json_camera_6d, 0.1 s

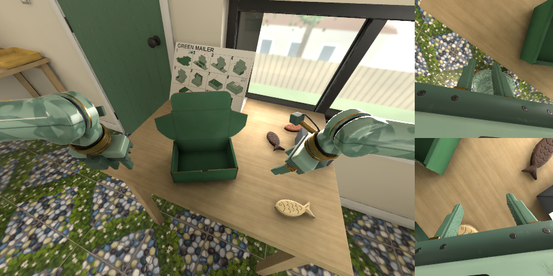R 234 73 485, -22 39 89, 69 -58 42, 78. L -239 75 442, 0 53 85, 100 -1 0, 30. Base. Head 0 46. Camera 506, 0 -70 -72
{"right": {"position": [0.234, 0.073, 0.485], "rotation": [-0.687, -0.711, 0.148, 0.694, -0.582, 0.425], "gripper": 0.078}, "left": {"position": [-0.239, 0.075, 0.442], "rotation": [-0.005, -0.847, 0.531, 1.000, -0.006, 0.000], "gripper": 0.030}, "base": [0.000, 0.000, 0.000], "head": [0.002, 0.798]}

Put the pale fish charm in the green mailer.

{"right": {"position": [0.243, 0.110, 0.458], "rotation": [-0.854, -0.514, 0.076, 0.463, -0.686, 0.561], "gripper": 0.078}, "left": {"position": [-0.238, 0.075, 0.442], "rotation": [-0.006, -0.845, 0.535, 1.000, -0.008, 0.000], "gripper": 0.030}, "base": [0.000, 0.000, 0.000], "head": [0.000, 0.800]}
